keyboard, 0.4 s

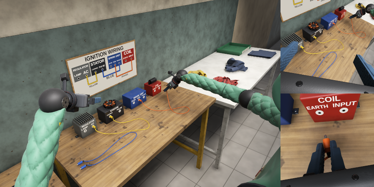R 170 750 1433, -55 75 36, 55 1 83, 13. L -256 394 709, 18 46 87, 98 4 -22, 110. Camera 830, -3 47 88, 100 6 0

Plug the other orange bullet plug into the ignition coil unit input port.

R> a7 f17 w52 e8 x13
